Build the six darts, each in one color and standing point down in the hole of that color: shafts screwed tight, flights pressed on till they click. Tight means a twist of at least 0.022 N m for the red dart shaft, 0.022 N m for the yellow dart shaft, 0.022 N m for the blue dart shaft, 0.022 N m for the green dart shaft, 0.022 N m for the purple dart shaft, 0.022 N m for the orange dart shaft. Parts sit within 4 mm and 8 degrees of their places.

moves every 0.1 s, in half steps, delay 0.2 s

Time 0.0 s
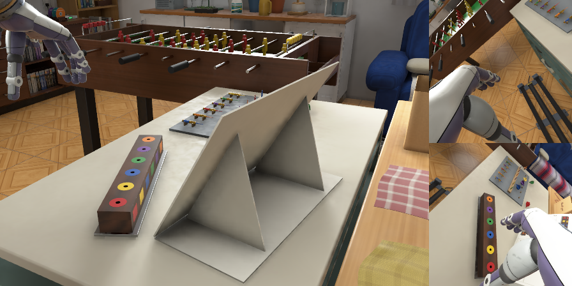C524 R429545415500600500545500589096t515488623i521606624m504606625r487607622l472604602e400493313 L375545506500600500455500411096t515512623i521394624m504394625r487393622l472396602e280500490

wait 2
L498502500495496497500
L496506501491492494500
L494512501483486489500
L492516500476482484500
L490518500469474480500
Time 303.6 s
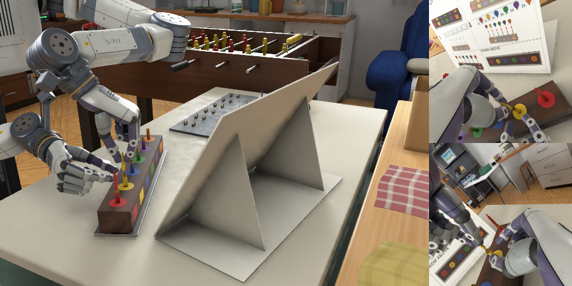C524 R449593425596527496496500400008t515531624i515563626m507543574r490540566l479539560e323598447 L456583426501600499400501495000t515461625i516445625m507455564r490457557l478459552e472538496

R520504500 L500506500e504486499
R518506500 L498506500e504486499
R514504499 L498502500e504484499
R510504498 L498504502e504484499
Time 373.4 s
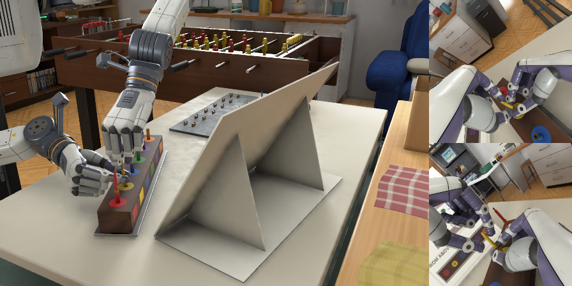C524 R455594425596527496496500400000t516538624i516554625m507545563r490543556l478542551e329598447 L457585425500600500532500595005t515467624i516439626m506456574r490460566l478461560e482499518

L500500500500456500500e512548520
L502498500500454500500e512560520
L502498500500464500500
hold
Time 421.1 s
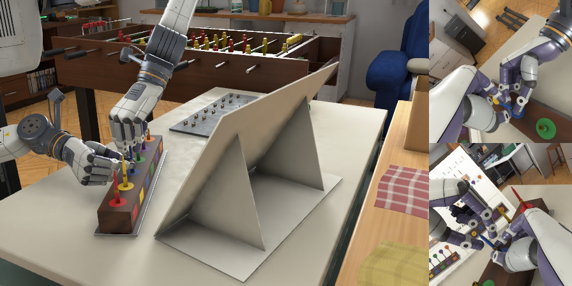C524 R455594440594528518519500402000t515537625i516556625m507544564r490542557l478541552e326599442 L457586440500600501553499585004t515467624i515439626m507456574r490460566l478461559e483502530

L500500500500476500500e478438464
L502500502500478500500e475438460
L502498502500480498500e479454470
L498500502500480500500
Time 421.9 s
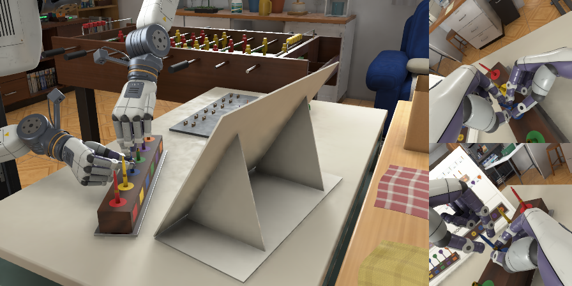C524 R455594440594528518519500402000t515537625i516556625m507544564r490542557l478541552e326598442 L457586440500600500516500599004t515467624i515439626m507456574r490460566l478461559e477482522

L500500500500474500500
L498502500502448500500
L500500500500418500500
L502498502498396498500e510566478
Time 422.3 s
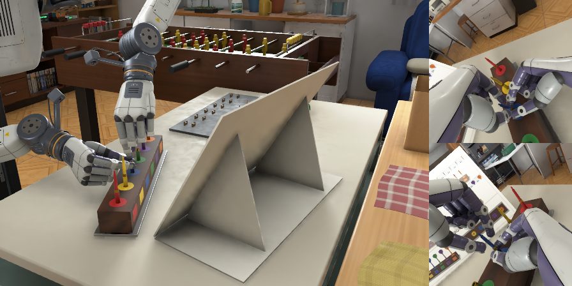C524 R455594440594528518519500402000t515537625i516556625m507544564r490542557l478541552e326598442 L457586440500600500498500600004t515467624i515439626m507456574r490460566l478461559e481491528

L502498500500388498500
L500500498500386498500e495530409
L498502498500384500500
R500500500 L498500500502384500500e477522390
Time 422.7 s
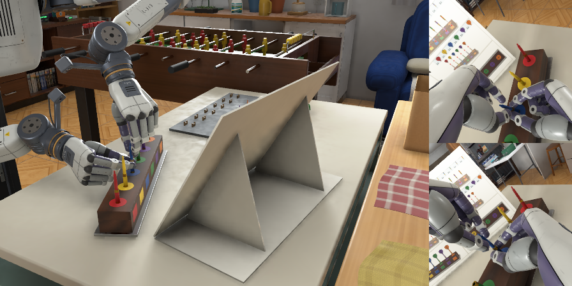C524 R455594440594528518519500402000t515537625i516556625m507544564r490542557l478541552e326598442 L457585440499600500431500572004t515467624i515439626m507456574r490460566l478461559e483504525

L496502501502384500500e472514394
L496500501502382500500
Re500500500 L496502501504386501500e466508417
L496502501504418501500e471484437
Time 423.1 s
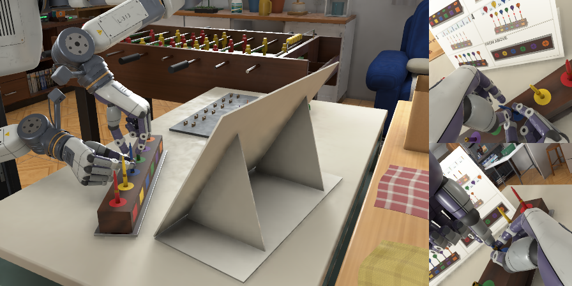C524 R455594440594528518519500402000t515537625i516556625m507544564r490542557l478541552e326598442 L457585440500600498400500498004t515467624i515439626m507456574r490460566l478461559e480509505

L498498498502460500500
hold
hold
Lt500498500i501503500
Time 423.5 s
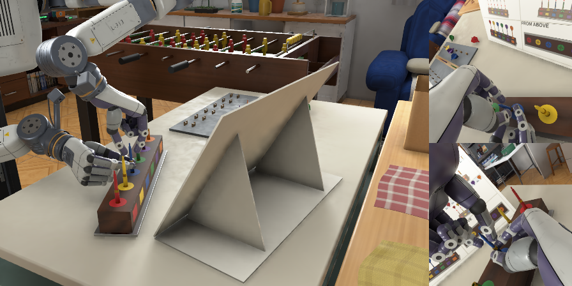C524 R455594440594528518519500402000t515537625i516556625m507544564r490542557l478541552e326598442 L457585440500600499412500452004t515467624i515439626m507456574r490460566l478461559e475509493

Lt500495500i501506500
hold
Lt500496500i501506500
Li501506499
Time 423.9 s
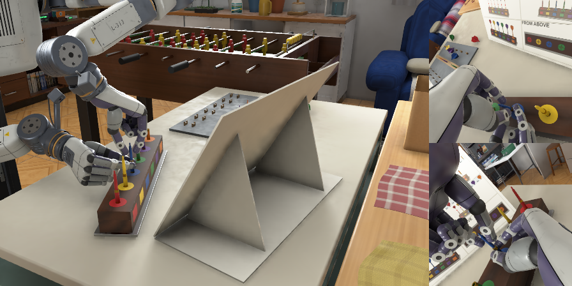C524 R455594440594528518519500402000t515537625i516556625m507544564r490542557l478541552e326598442 L457586440500600500412500452000t515464624i516443626m507456574r490460566l478461559e475509493

Lt500496499
Lt501492497i501508496m500500497r500500498l501500498
Lt501489496i501509496r500500497
Lt501488496i501510496m500500497l501499497
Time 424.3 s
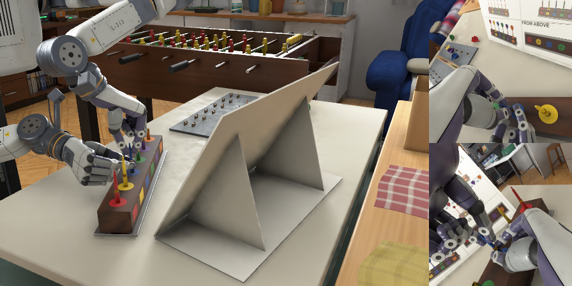C524 R455594440594528518519500402000t515537625i516556625m507544564r490542557l478541552e326598442 L457585440500600500412500452000t515463625i517446626m507456574r490460566l478461559e475509493

Lm500500497r500500497
L500500500500502500500i502511497m500500497r500500497l501499498
L500500500500534500500t501490497m500500497l500500498
L502500500500578500500m500500497r500500497l500500498e516474538
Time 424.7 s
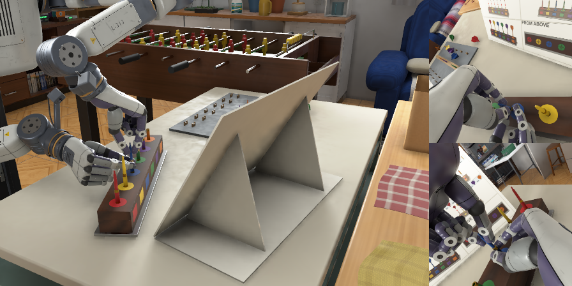C524 R455594440594528518519500402000t515537625i516556625m507544564r490542557l478541552e326598442 L457586440500600500412500452000t515461624i516446626m507456570r490460562l479460556e475509493

L502500502500606500500e520460555
L502500502500614500500m500500497r500499497l500499498
L500500500500616500500e524466587
L500500500500614500500m500500497l500499498
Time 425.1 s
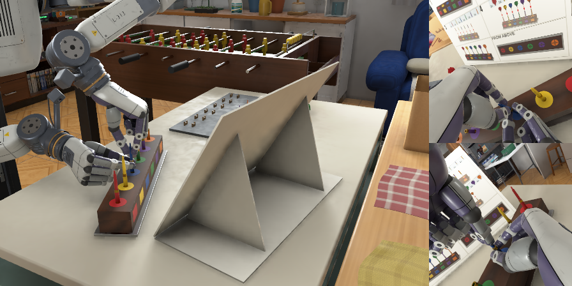C524 R455594440594528518519500402000t515537625i516556625m507544564r490542557l478541552e326598442 L457586440500600500400500506000t515462624i517446626m507456567r490460559l479460554e477505499

L500500500498618500500m500499498r499499498l500499498e518472605
L502500500498616500500
L500500500498614500500e501462573
L500502500500608502500m500500499r500498499
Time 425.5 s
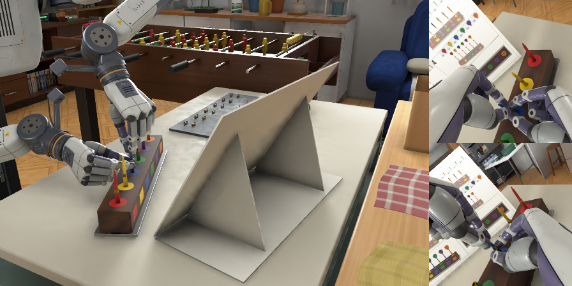C524 R455594440594528518519500402000t515537625i516556625m507544564r490542557l478541552e326598442 L457586440500600501429500570000t515462624i517446626m507456564r490459557l478459552e482499518

L500500498500590502500e477424488
L504500497498556502500
L504500499498532502500
L502500502500520500500e485472479
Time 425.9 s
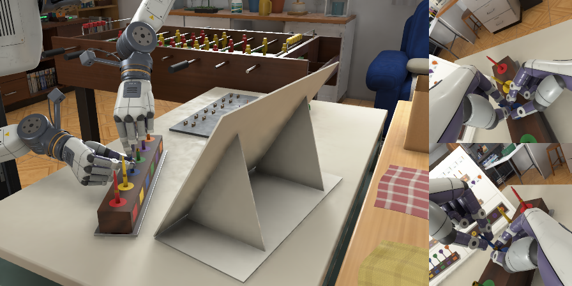C524 R455594440594528518519500402000t515537625i516556625m507544564r490542557l478541552e326598442 L456586440501600501502499600000t515462624i517446626m507455563r490457556l478458551e480487525

L500500502500520500500e491484488
L502500500500520500500e499500496
L504500497500522500500
L500502498500522500500e514528518
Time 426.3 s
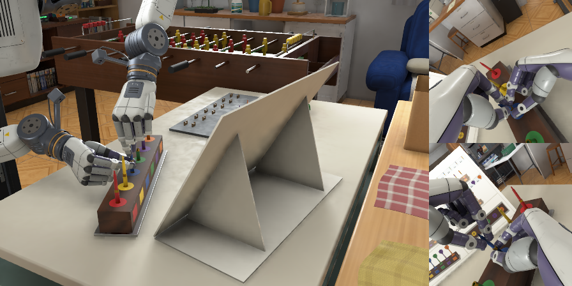C524 R455594440594528518519500402000t515537625i516556625m507544564r490542557l478541552e326599442 L457586440500600500518500598000t515462624i517446626m507455562r490457556l478458551e477480521

L498502500500522500500
L498500500500522500500t502489497e521556534
L500500500500522500500
L500502500500538500500
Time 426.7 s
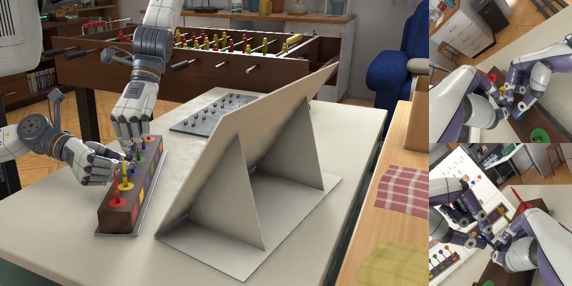C524 R455594440594528518519500402000t515537625i516556625m507544564r490542557l478541552e326598442 L457586440500600500532500595000t515462624i517446626m507455562r490457556l478458551e479486524

L500502500500558500500
L500500502500574500500e512582498
L500500500500590500500
L500500498500604500500e498544433
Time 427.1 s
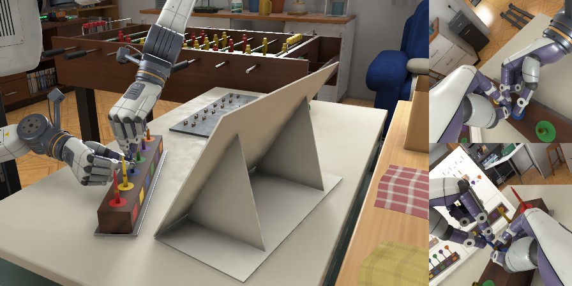C524 R455594440594528518519500402000t515537625i516556625m507544564r490542557l478541552e326598442 L457586440500600500561500580000t516462625i517446626m507455562r490457556l478458551e483501530

L498502498500612500500
L498500498500618500500e485524399
L498500498500618500500e478514394
L500500498502618500500
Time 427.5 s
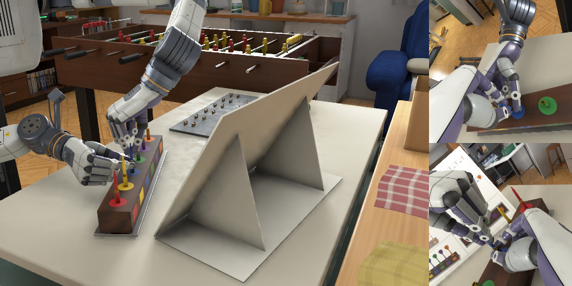C524 R455594440594528518519500402000t515537625i516556625m507544564r490542557l478541552e326598442 L457585440500600499596500528000t516462625i517446626m507455562r490457556l478458551e483512520

L500502500502618498500e468498403
L500502500501616496500
R500500500500498500500 L500500500501618496500e467484429
Re498502500 L500500500502618498500e469478441
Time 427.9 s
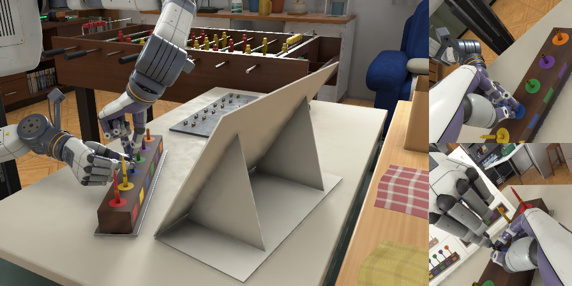C524 R455594440594528518519500402000t515537625i516556625m507544564r490542557l478541552e326598442 L456586440499600499580500440000t516462625i517446626m507455562r490457556l478458551e478514500

L502500500502586498500
L502500500501540496500
hold
hold
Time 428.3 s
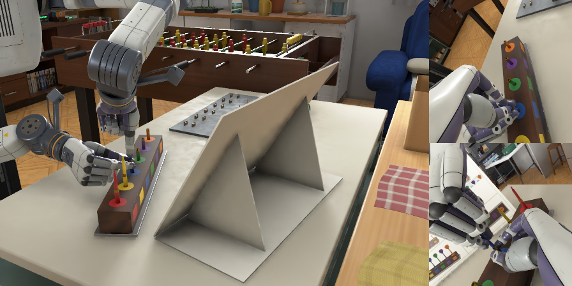C524 R455594440594528519520500402000t515537625i516556625m507544564r490542557l478541552e325599442 L456585440499600500524500403000t516462625i517446626m507455562r490457556l478458551e473511489

hold
hold
Lt501493498i501507498
Lt500498499i500502499
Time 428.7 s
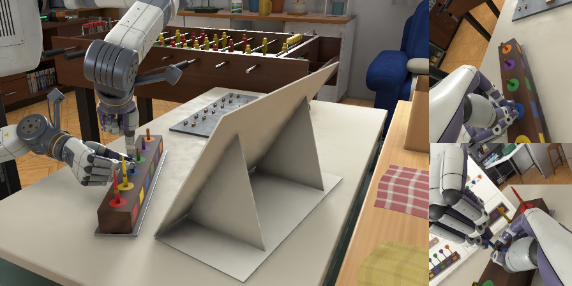C524 R455594440594528519520500402000t515537625i516556625m507544564r490542557l478541552e325599442 L456585440500600500522500403000t516462625i517446626m507455562r490457556l478458551e472511488

Lt500502500i500499500
Lt500504500i500497500
Lt500506500i499493500m500500501r500501501l500500501
Li499493499m500501505r500502504l500502504
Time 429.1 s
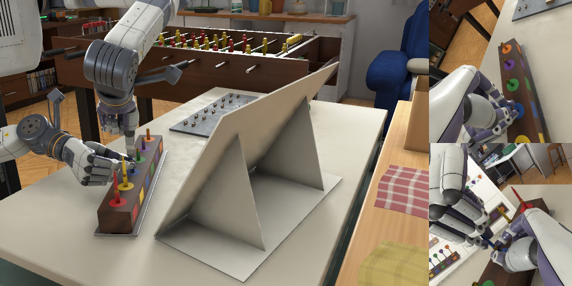C524 R455594440594528519520500402000t515537625i516556625m507544564r490542557l478541552e325598442 L456585440500600500523500403000t516463625i516445626m507455562r490457556l478458551e472510488

Lt499502500i499496499m500501504l500501503
Lm500501508r500502507l501502505
L500500500500486500500i500501500m500500505r500501505l500500503
L500500500500444500500r500500504l500500503e513510522
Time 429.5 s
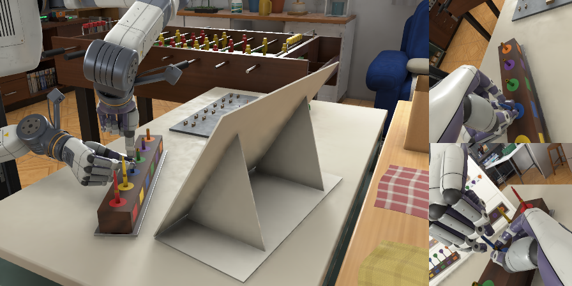C524 R455594440594528519520500402000t515537625i516556625m507544564r490542557l478541552e325598442 L456585440500600500523500403006t515468625i516439625m507456567r490459559l478460554e472510488

Re500500500 L500502500498406500500m499500502r500500502l500500502e523514540
L502502500498388502500m499500502r500500502
L502502500500384502500r500500502e533512573
L502498500500384502500m500500502l501500501
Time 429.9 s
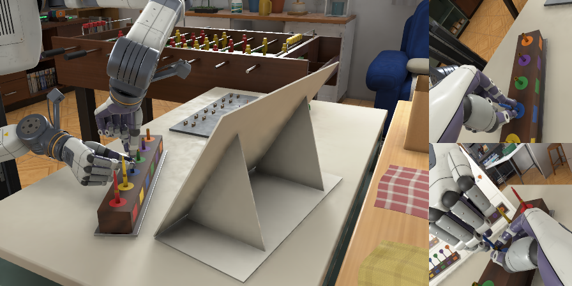C524 R455594440594528519520500402000t515537625i516556625m507544564r490542557l478541552e325598442 L456586440501600500563499422005t515468625i516439625m506457572r490460564l478460558e474512492

L500500500500382500500r500500501e532496595
L500500500498382500500
L500498500498384500500l500501501e520482604
L502500502498384500500
